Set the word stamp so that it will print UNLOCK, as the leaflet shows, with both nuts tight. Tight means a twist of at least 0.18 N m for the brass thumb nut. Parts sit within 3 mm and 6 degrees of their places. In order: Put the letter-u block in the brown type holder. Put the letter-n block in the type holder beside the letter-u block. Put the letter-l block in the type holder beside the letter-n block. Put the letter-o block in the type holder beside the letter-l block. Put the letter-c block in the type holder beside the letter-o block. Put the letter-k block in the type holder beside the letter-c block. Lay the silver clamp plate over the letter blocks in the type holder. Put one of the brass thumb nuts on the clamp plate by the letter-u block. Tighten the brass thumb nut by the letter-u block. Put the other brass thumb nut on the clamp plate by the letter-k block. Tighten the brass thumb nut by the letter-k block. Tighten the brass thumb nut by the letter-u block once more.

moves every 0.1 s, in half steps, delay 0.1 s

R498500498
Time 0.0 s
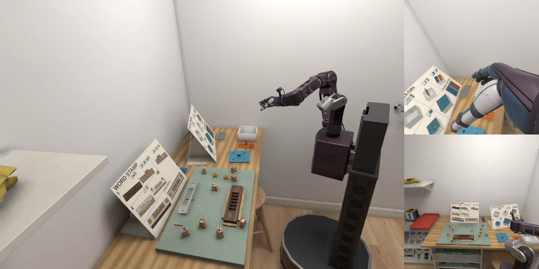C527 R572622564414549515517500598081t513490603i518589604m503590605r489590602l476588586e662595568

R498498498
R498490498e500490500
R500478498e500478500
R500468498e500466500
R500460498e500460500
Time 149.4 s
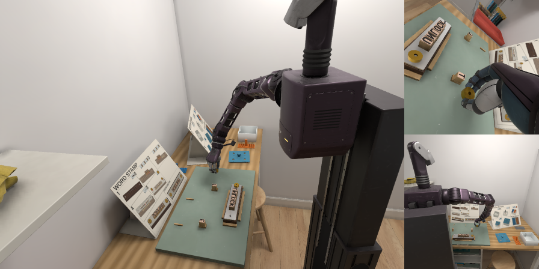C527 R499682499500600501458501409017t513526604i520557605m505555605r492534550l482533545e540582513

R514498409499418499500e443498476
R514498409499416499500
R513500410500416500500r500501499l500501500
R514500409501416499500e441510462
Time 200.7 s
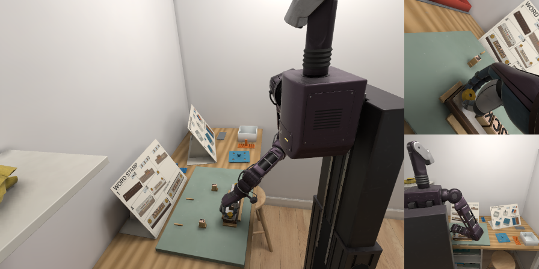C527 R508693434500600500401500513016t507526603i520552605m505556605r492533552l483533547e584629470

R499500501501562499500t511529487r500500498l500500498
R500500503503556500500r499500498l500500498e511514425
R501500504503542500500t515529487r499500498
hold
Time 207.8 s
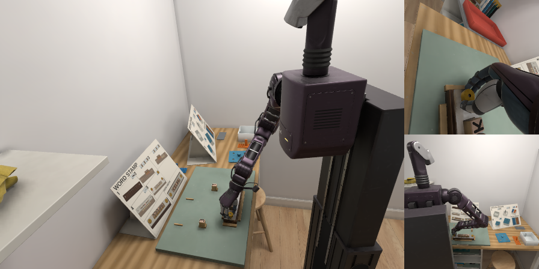C527 R509692434500600500418500443020t512522605i520554606m505556606r491534556l482533550e565618494

R500500497500532500500t502518494i498492497m500489496r500500498l501501498
R499500496500550500500t504528488i497486494m499483493
R499500499500564500500t505530486i498485494m499483492r500500497
R500500500500570500500t507531486i498485494m499482492l500500498
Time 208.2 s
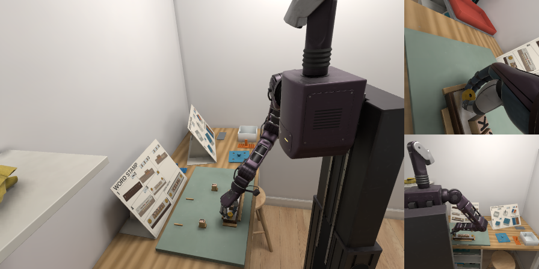C527 R509693434500600499404500472016t508525604i520552605m504555605r491534554l482533548e574623486

R499500501501568501500r500500498
R499500501503560500500t512529487m500481491r500500498l500500498
R499500501503550500500t515529487r500500498
R499500501501532499500
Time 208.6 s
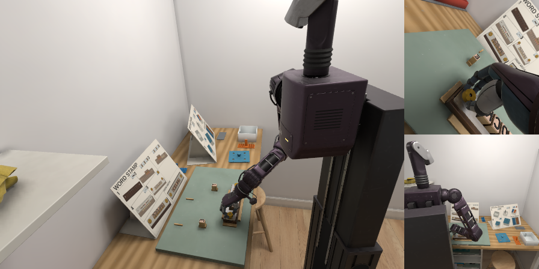C527 R509693434500600500401500513012t504527603i522551605m501551604r492534551l482533546e584629470

R500498497t516529487i496484494m504486494r500500498l500501498
hold
Rt517528487i495482493m503487494r500501498
Ri493481491r500501498l500501498
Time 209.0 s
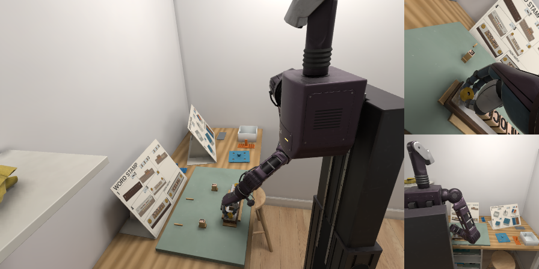C527 R509693435500600500402500519012t508527603i524553605m506551605r492534549l482534544e585630468

Rt513524490i493481492m499488494
Rt506511497i497493498m500495498r500499500l501500500
Rt501500500i502499500m501501500r500499501l500500501
Rt500498500i501502500m501503500
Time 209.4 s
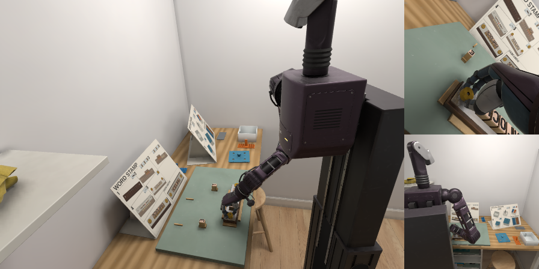C527 R509693435500600500402500519014t507526604i524554606m505552605r492534548l482535544e585630468

Rt500496500i501504500m501505500r500500501l500500501
R499492496t503492500i500508499m501508500r500500502l500500501
R499484499500498500500t506491501i498507500m500509500l501498503
R501472507500496500500t505495501i497503500m500507500r500501504l500499503
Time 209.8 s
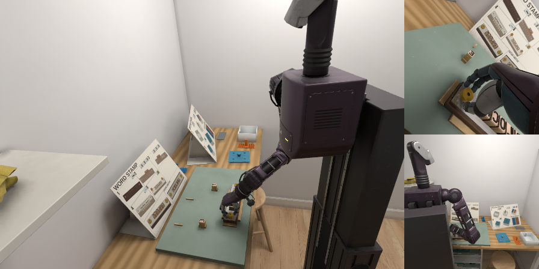C527 R509691434500600500402500519029t509519604i524561605m506560605r492534550l482534545e585629468

R505462520500494500500i497500500m499501500r500500503e504482543
R512458543500488500500t501501500i498499500r500500503
R518462565500482500500i498499500m500497500l500500501
R523472585500476500500r500500502l501499503
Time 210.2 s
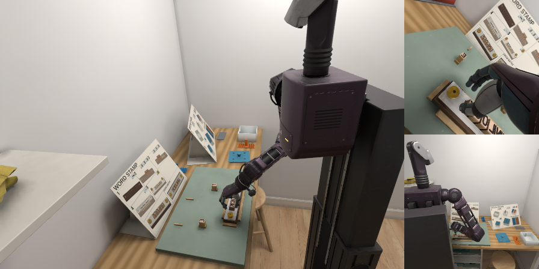C527 R511683443500600500401500511031t512518604i521561605m505561605r492534554l481534547e586623481

R526482600500472500500
R529494609500470500500l500500501
R529500609500468500500l500500501
R526508600500470500500
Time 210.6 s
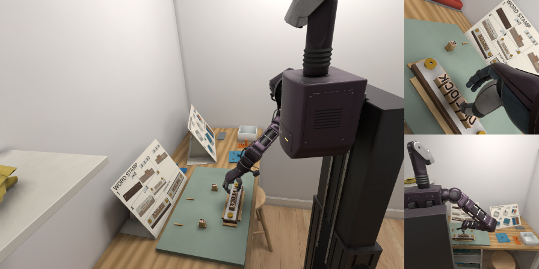C527 R517681465500600500401500490030t512518604i520560605m506560605r492534555l482533550e586603503

R523516590500474500500
R518524570501480499500
R512526549501486499500
R509524527500492500500
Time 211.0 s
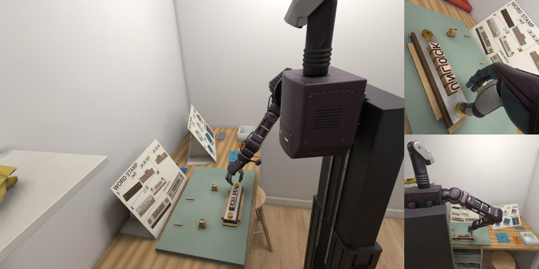C527 R521685480500600500403500475030t512518604i520560605m506560605r492534555l482533550e584594510

R505518514500496500500
R503512506
R499504501
hold
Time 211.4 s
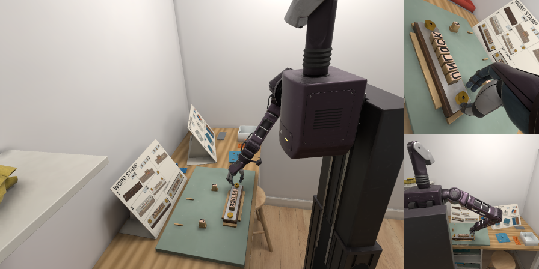C527 R522688482500600500404500473030t512518604i520560605m506560605r492534555l482533550e583594509

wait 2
R500504497
R500508497
R500514497
R503518497
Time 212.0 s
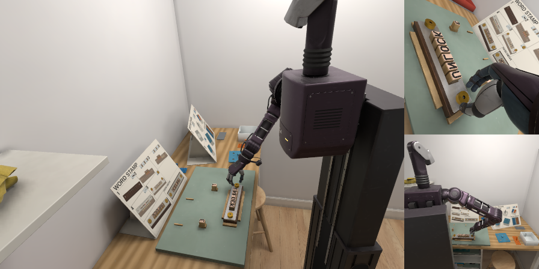C527 R522689482500600500404500473030t512518604i520560605m506560605r492534555l482533550e583596509

R503516497500498500500
R500512497
hold
hold
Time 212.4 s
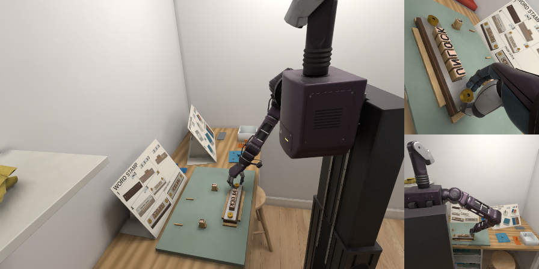C527 R522692482500600500404500472030t512518604i520560605m506560605r492534555l482533550e583598508

hold
Rt501504500i500495500m500495500
R500500497500502500500
R500502497t500504500i500494500m500495500
R499502499500502500500t500504500i500494500
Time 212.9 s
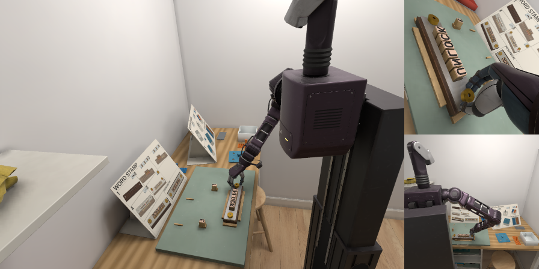C527 R522692482500600500404500473023t513521604i520556606m506557605r492534555l482533550e584598507

R500502500501502499500t500504500i500494500m499500500
R501502499501506499500t500505499i500497499m500497499l500500499
R500502497500516500500t501516495i499491497m499491497r500500498l500500498
R499500499500532500500t503527489i497486494m500485494l501500498
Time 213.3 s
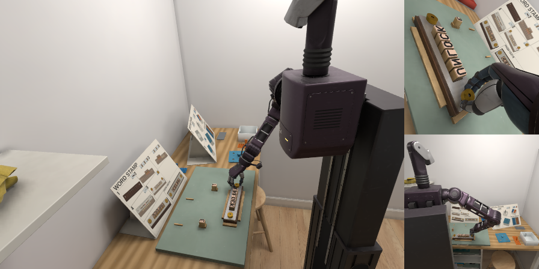C527 R522693482500600500403500476020t512523604i520554606m505556605r492534555l482533550e585599506

R499500499500550500500t504530487i497484494m499485493r500500497l501500498e546534458
R499500499500564500500t506530487i497483494m499484493l501501498
R499500499501570501500r500500498
R497500500503568500500t510530487r500500498l500500498e543552426
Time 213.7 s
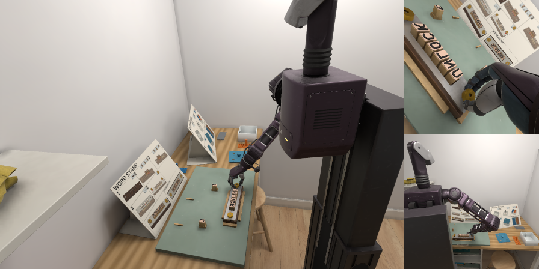C527 R522693482500600499401500512016t507525604i520552605m504554605r492534552l483533547e596608495

R499500499501560499500t513530487r500500498l500500498
R500500500500550500500t516530486m500483492r500500498
R500500500500530500500
Rt518530486r500501498l500500498
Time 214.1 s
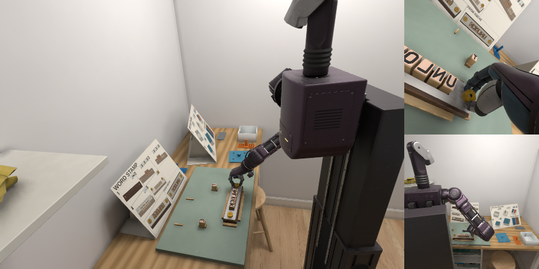C527 R522693482500600499413500549014t503526603i521550605m504555605r492534550l482534545e600615483

R500500500501504499500
Rt519530486i496486494l500501498
hold
R500500500500500500500t520531485i496485493r499501499
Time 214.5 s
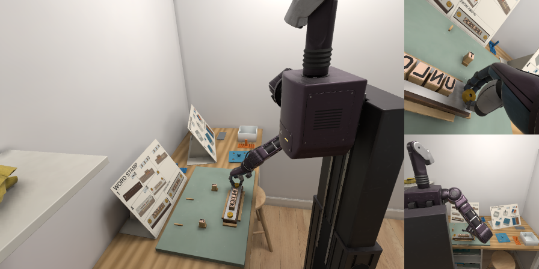C527 R522693482500600500414500552015t504525603i520551605m504555605r492534548l482534543e600615483

hold
hold
Rt510517495i499491497m500491497
R500500500501498499500t492500499i501500500m501500500r501499500
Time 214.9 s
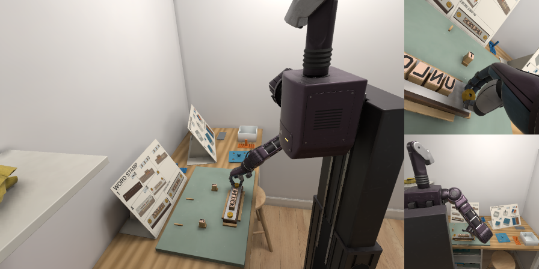C527 R522693482500600500414500551015t517526604i519551605m504554605r491535548l482535543e600615483

R500500500500490500500t489497499i501502500m500502500
R501500501500476500500t491496499i500505500m500504500
R501500501500446500500t495493500i500508500m500507500r500500502l500500501
R500498500500414500500t501494501i499508500m501507500r500500503l501498502
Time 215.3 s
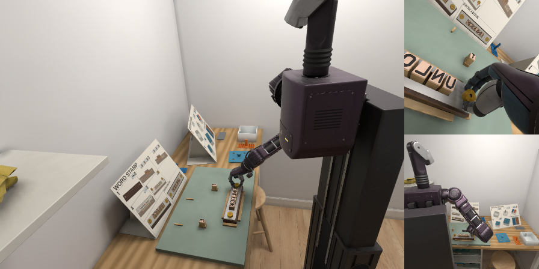C527 R522693482500600500409500541022t507522603i520555605m504558605r492534548l482535543e598611489

R499498499500398500500t504496501m501502500l500499504
R499498499499402499500t505500501i500501500r500499505l500499503
R500498500499436499500t504501500
R501498501499472499500l500500501
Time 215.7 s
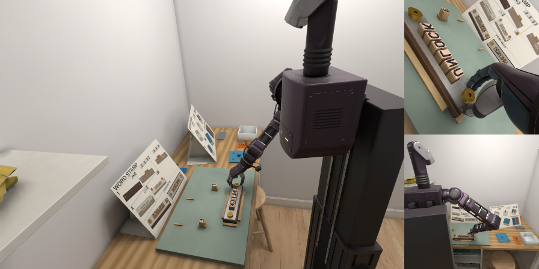C527 R522693482500600501402500478032t510517605i520561605m505561605r492534552l482533547e585599507

R503498497l500500501
Rr499500501l500500501
R500498497500500500500l500500501
R499500499r500500501l501499502
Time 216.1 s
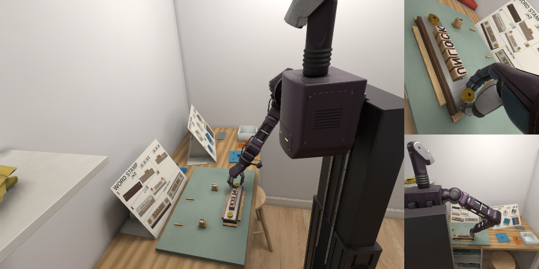C527 R523692482500600500404500472030t512518604i520560605m505561605r492533554l482533548e584598508

Rl500500501
Rt501505500i500495500m500495500l500500502
Rl500500501
R497500497500502500500i500495500m500494500
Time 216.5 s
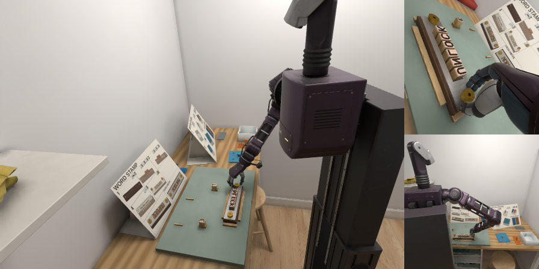C527 R523692482500600500404500472026t512520604i520558605m505559606r492533555l482533549e584598508

Rt500504500i500495500m500494500
R499500499500502500500t500499500i500495500m500494500
R500500497500502500500i500495500m500499499
R500502497500510500500t500507498i499497499m500496498
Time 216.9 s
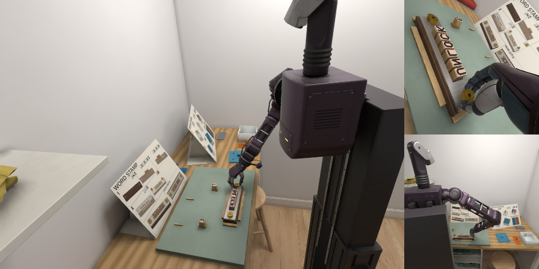C527 R522692482500600500404500474020t513521605i520554606m505554606r492533555l482533550e584598507

R500502497500524500500t502520494i498493497m500491495r500501498l500501498
R499500499500542500500t503531488i498488495m499485493r500500497l501500498
R499500499501558499500t504532486i498486494m499484492e552540450
R500500500501568499500t506531487m499483493r500500498l501500498
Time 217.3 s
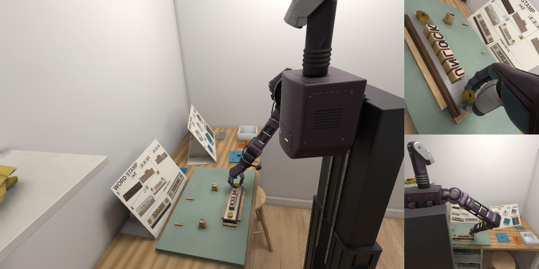C527 R522693482500600499400500494016t510524604i520551605m505554605r492534553l482533548e592604501

R499498501501568501500i497487495m500482492r500500498e547550427
R499498501501562501500t510530487r500500498l500500498
R499500501503556500500t512529487r500500498l500500498
R500500503501542499500t515529486m497480490r500500498
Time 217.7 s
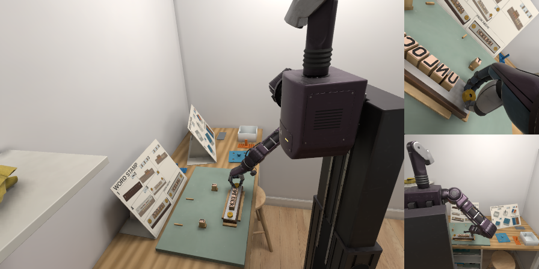C527 R522693482500600500408500539015t505525603i521551605m508555606r492533551l483533546e600613486

R500500500500522500500
Rt517530486r500501498l500501498
hold
Rt519530486i497486494m494480490
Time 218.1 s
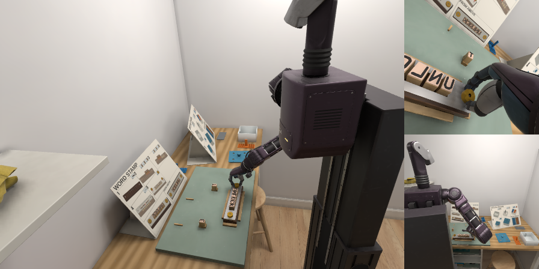C527 R522693482499600500414500552014t505526603i520551605m510554605r492534549l482534544e600616482

Rt514524491i498490496m495484492
Rt506508498i499496499m498495498
R500500497501498499500t500499500i500501500m500501500r500500501l500500501
R500500497501490499500t500497500i500503500m501503500
R499500499500478500500t500495500i500505500m501504500
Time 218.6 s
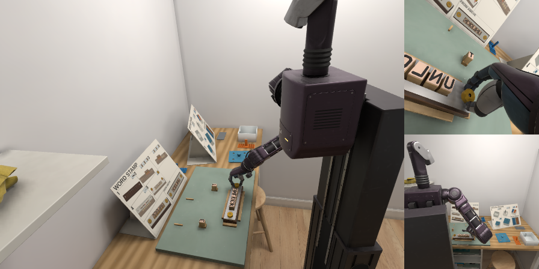C527 R522693482500600501413500549018t504524603i521553605m510556606r492534549l482534544e600615483

R499500499499448499500t505493501i500508500m499506500r500500502l500500501
R499498499500418500500t506494501i499509500m498505499
R499498499500402500500t506497501i499504500m497502499r499501504l500499505
R500498497499396499500t504500501m497500500r499500503l500499504
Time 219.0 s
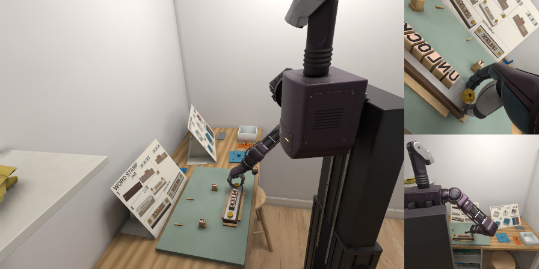C527 R522693482499600501400499501032t510517604i520562605m508562605r492534551l482534546e592604499

R499498499499398499500m497499500r499500503
R500496500499404499500t502501500
R500496503499438499500m499499500r500500502l500500501
R501496504
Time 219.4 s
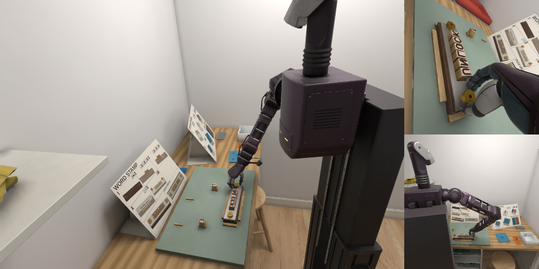C527 R522693482500600501418500443030t512518604i520560605m505561605r491534554l482533549e572593513

hold
hold
hold
hold
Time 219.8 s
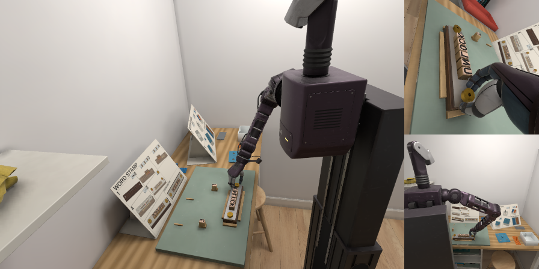C527 R523692482500600500419500442029t512518604i520560605m505560605r491534555l482533550e571592513

hold
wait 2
R499498496t500504500i500496500m500495500
hold
R500500497t500504500m500495500
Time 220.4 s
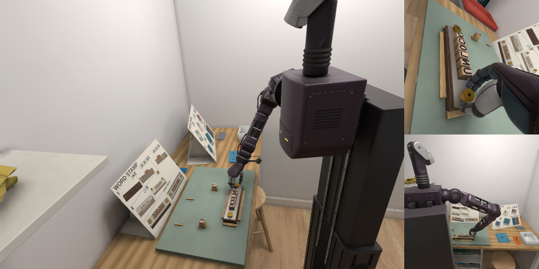C527 R522692482500600500419500442026t512520604i520559605m505558605r491534555l482533550e571592513

R500502497t500504500i500496500m500495500
R500502497500502500500t500499500i500496500m500495500
R499500499500506500500m500500499
R500500497500518500500i500496500m500501499
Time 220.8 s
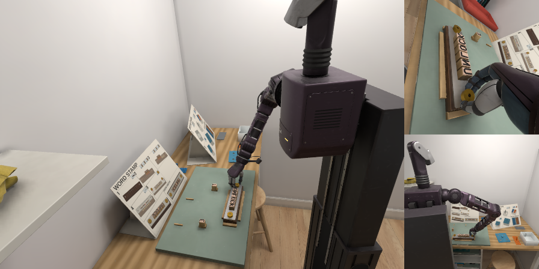C527 R522692482500600500418500442021t512521605i520554605m505554606r491534555l482533550e572593513

R500502497500532500500t501513497i499496499m500494498l501500500
R500500497500550500500t503525492i498492497m499488496r500500498l501500498
R499500499501564501500t503526491i498490496m499487495e576538461
R499500499503568500500t504527490i498489496m499486494r500500498
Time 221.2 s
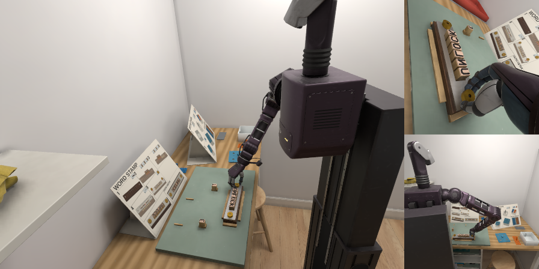C527 R523693482500600499406500466017t511523604i520552605m505554605r491534554l482533549e583598508

R497500500503566500500t506528488i498488495m499484492r500500498l501500498
R497500503500560500500t508529487m499482491r500500498
R498500504500550500500t510529487i498490496r500500498l500500498
R498500504503532500500t512529488m499481491r500500498l500500498
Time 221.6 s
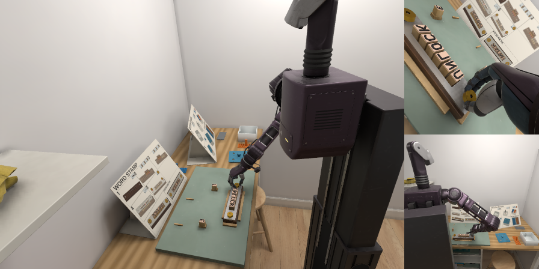C527 R522693481500600499400500510015t505525603i519549604m505555606r492534552l483533547e594606497

hold
R500500506t515528488m499479490r500500498l500500498
hold
Rm503482491r500501498l500501499
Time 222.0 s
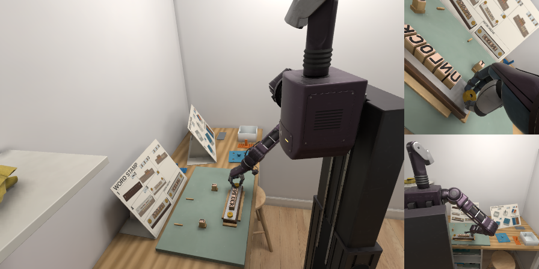C527 R522693482500600500402500519014t506525603i520550604m502554605r492534550l482533545e596608495

Rt508515496i499495498m502490496r500500499
R499500501500500500500t499500500i500499500m499500500r500500501l500500501
Rt498498500i499501500m495502500
Rt499496500i499503500m498504500
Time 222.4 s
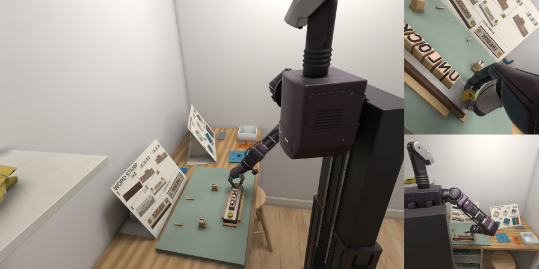C527 R522693482500600500402500519017t506524604i521552605m503555606r492534549l482534544e596608495

R499496501t502490500i500510500m499510500r500500502l500500501
R499490501t505478500i500524500m501522500r500500503l500500501
R500480497t505471500i499538498m502529500r500500504l500500501
R502470493501498501500t505475499i499527499m503525499r500500504l500500501
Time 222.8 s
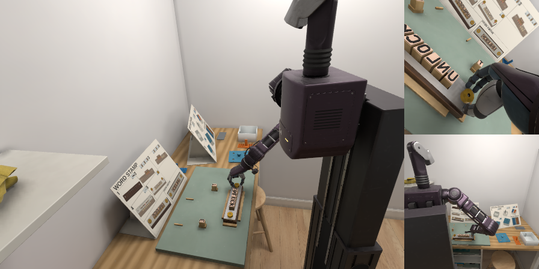C527 R523691483500600500402500520046t508510604i521568605m502570606r492534552l482533546e597606496

R506458486504500504500i499512499r500500502l500500501
R517446480508500509500i500501500m502506499r500500502l500500501
R528436469515500516500l500500501
R539432459520500522500i500501500l500500501
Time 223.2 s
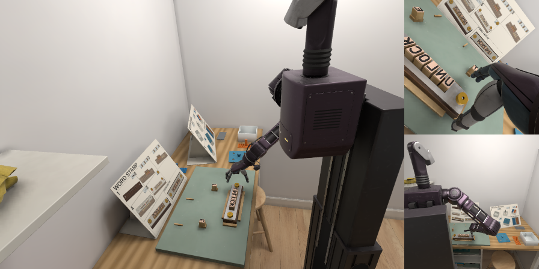C527 R525682480495600504402495519081t512490603i520589604m505590605r492534555l482533547e605603493

R543434455523500522500l501500501
R543440458523500522500l501500501
R534452466519500521500l500500501
R522468474513500515500l500500501
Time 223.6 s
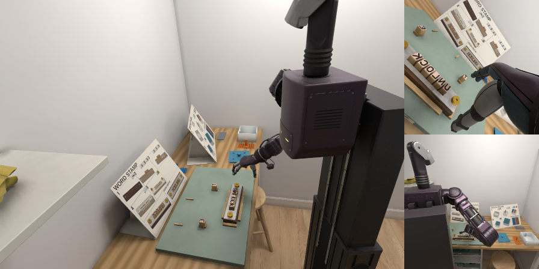C527 R533668472480596519404477517081t512490603i520589604m505590605r492534556l482533548e623600474

R512482484508498506500l500500501
Rl500500501
R499500499501500501500
Rl500500501
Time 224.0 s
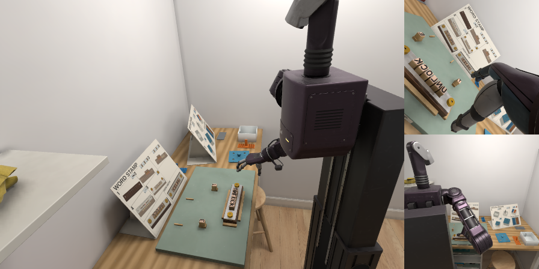C527 R536665470476594524405472515081t512490603i520589604m505590605r492534556l482533549e626599468

hold
hold
R497500497
R497500497
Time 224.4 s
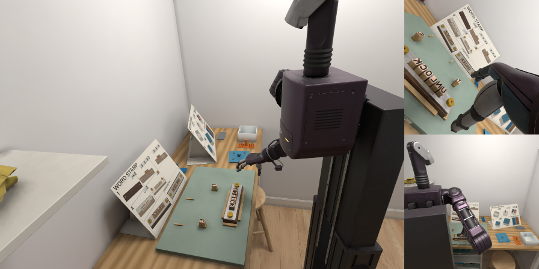C527 R535665470475594524406471516081t512490603i520589604m505590605r492534556l482533550e627599467

R496500496
hold
hold
hold
hold
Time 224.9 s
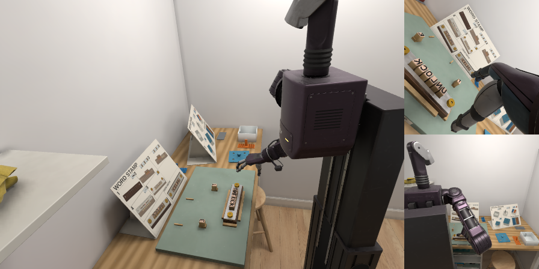C527 R535665470475594524406471516081t512490603i520589604m505590605r492534556l482533550e626599467

hold
hold
hold
hold
